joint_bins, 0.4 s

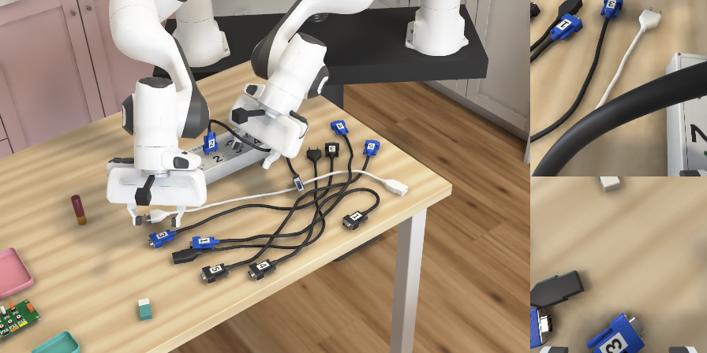R joints -17 76 38 45 -55 41 26, 940 -359 860, 49 -6 -87, -11 -99 1, 66. L joints 32 62 9 68 13 8 -26, 750 -169 877, 47 -51 -73, -74 -68 0, 80. Camera 2045 -57 1852, -78 -5 -63, -2 100 -6

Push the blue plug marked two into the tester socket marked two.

128 128 128 128 128 128 128 210 86 121 190 160 122 98 77 255
